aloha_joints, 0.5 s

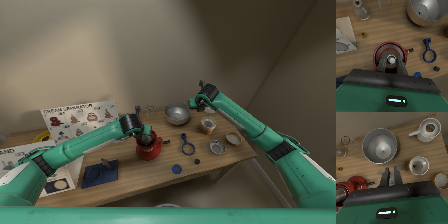R joints 50 32 -51 106 -140 90 43, 657 -156 258, 48 8 -88, 16 -99 0, 13. L joints 43 39 -61 123 -145 90 57, 527 131 195, 44 -10 -89, -19 -98 1, 28. Torso joints 750. Base. Camera 136 1 763, 70 0 -72, 1 -100 0
[0.749, 0.675, -1.067, 2.149, -2.532, 1.569, 0.998, 0.25, 0.875, 0.566, -0.882, 1.846, -2.447, 1.575, 0.744, 0.12, 0.750, 0.000, 0.000, 0.000]

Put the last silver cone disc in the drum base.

[0.740, 0.675, -1.073, 2.141, -2.544, 1.555, 0.997, 0.15, 0.875, 0.566, -0.882, 1.845, -2.447, 1.575, 0.743, 0.12, 0.750, 0.000, 0.000, 0.000]
